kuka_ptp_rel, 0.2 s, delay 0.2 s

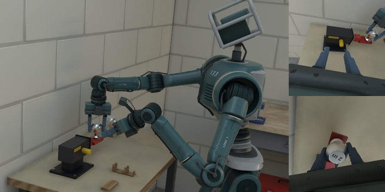R joints 75 0 -68 45 -115 94 118, 590 -28 118, 0 1 -100, -98 -21 0, 50. L joints 15 27 4 120 -131 79 -11, 514 242 200, 71 -41 -57, -50 -87 1, 40. Torso joints 459. Base. Camera 398 1773 733, 0 -97 -24, -100 -2 9

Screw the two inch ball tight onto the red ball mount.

R: PTP_REL {A1 0.00, A2 0.02, A3 -0.02, A4 0.05, A5 -0.02, A6 0.00, A7 0.02}
R: GRIP(65.7)
